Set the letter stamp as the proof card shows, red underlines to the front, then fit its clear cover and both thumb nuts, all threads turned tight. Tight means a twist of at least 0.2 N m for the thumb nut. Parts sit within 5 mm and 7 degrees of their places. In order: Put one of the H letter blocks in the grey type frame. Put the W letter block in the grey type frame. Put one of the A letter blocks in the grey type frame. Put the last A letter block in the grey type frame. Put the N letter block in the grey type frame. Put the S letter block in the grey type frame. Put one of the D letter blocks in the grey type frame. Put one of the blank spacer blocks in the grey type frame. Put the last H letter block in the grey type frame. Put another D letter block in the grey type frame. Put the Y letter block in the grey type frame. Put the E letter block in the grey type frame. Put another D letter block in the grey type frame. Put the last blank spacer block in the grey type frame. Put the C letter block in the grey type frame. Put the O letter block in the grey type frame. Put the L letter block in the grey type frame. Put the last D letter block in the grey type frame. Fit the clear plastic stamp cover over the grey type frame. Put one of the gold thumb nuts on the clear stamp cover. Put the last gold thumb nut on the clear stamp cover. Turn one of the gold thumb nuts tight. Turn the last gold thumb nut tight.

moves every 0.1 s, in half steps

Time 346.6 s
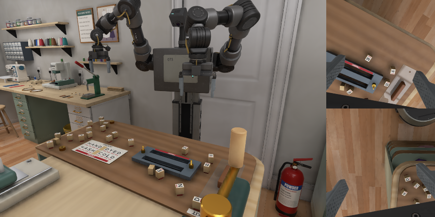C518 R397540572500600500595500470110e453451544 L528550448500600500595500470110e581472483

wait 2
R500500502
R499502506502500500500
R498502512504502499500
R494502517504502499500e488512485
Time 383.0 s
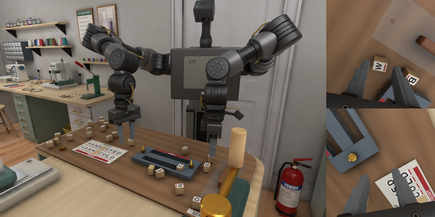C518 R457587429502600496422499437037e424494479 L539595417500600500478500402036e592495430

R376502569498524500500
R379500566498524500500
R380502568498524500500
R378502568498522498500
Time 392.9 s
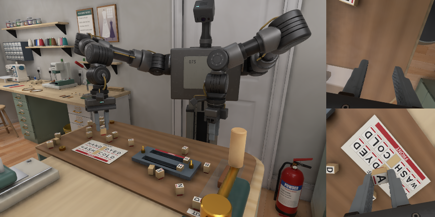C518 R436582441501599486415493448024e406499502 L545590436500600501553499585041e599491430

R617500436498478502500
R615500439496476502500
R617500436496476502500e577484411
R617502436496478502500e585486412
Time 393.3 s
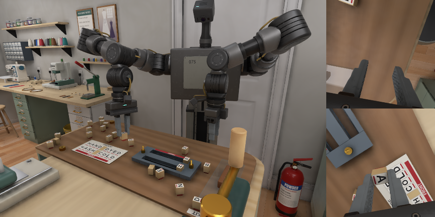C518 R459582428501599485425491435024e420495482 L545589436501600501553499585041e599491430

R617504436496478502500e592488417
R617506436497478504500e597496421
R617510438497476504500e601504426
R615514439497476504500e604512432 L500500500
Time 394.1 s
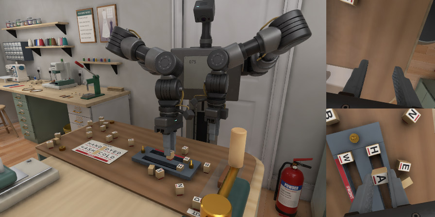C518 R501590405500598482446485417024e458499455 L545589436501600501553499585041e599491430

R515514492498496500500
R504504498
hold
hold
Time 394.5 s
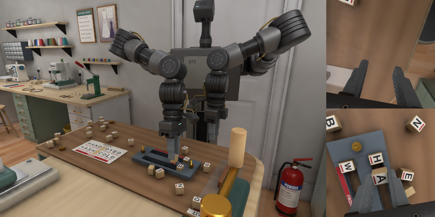C518 R503592404501598481448484416024e460500454 L545590436501600501553499585041e599491430

hold
R500502500
R500506500
R500510500
R500512500
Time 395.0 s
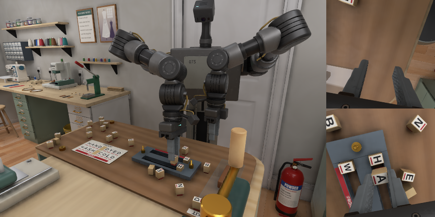C518 R503593404501598481448484416024e460501454 L545590436501600501553499585041e599491430

R500514500
R500512500
R500512500
R500510502
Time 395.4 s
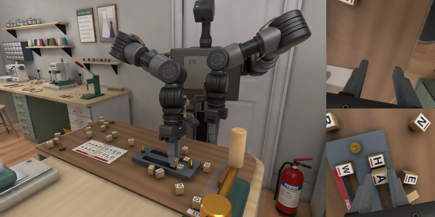C518 R503596403501598481448484416024e460503453 L545590436501600501553499585041e599491430

R500510502
R500508502
R502508502
R504506503502500500500
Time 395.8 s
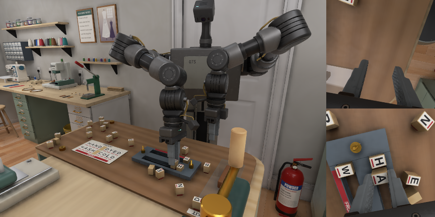C518 R504597404501598481448484416024e460504453 L545590436501600501553499585041e599491430

R504506501504500498500
R504508499509500495500
R504510498513500490500
R504510498515498490500
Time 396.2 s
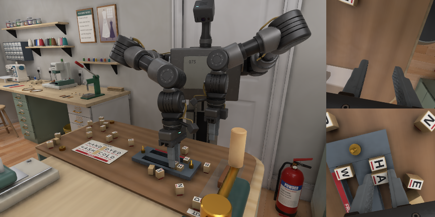C518 R504599403505599488447492416024e461506452 L545590436501600501553499585041e599491430

R502508498513498490500
R502506498511500494513
R502502500508500497500
R502500500
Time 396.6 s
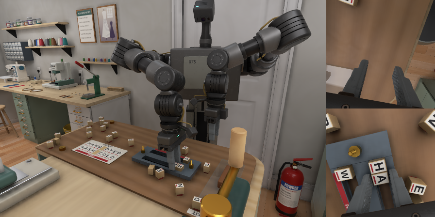C518 R504600403509599495447500415036e462508451 L545590436501600501553499585041e599491430

R500500500
hold
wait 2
R500490500
R500478500
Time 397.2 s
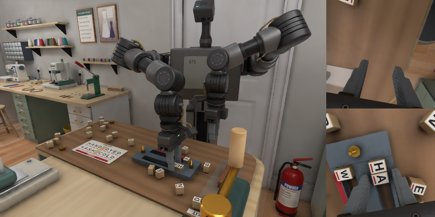C518 R504600403509599494448500415037e462508451 L545590436501600501553499585041e599491430

R498460500502502504500
R498450502505502507500
R498450502505500509500
R498462502507500511500
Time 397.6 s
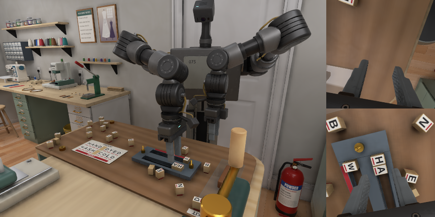C518 R504592403506600496447500415037e465501452 L545590436501600501553499585041e599491430

R498474500505500509500
R500486502505500505500
R498492502
hold
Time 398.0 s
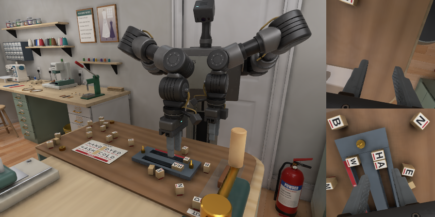C518 R504587403500600500447500415037e469499452 L545590436501600501553499585041e599491430

hold
hold
B500500499
B500500489
B500500472
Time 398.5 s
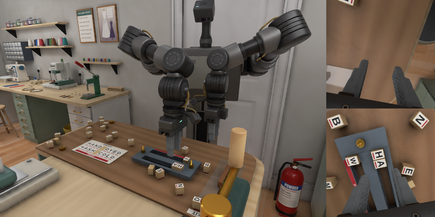C518 R503587404500600500446500416037e469499453 L544590436501600501554499584041e598491429

R496500501 L496500501 B500500454
R492500501 B500500442
L494500503 B500500438
B500500444
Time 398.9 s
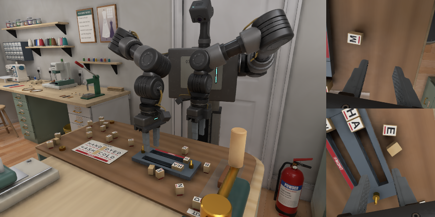C518 R481587413500600500434500425037e455499467 L527590439501600501566499575041e580491424

B500500457
B500500476
R506500499
R506500497 L506500497
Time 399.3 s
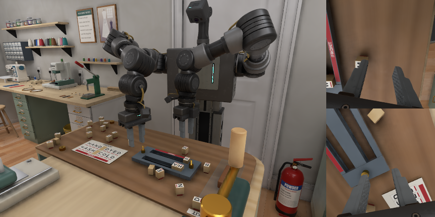C518 R470587420501600500428500431037e449499475 L518590442501600501572499570041e569491423

L504500498
hold
hold
R498500502 L500500498500498500496
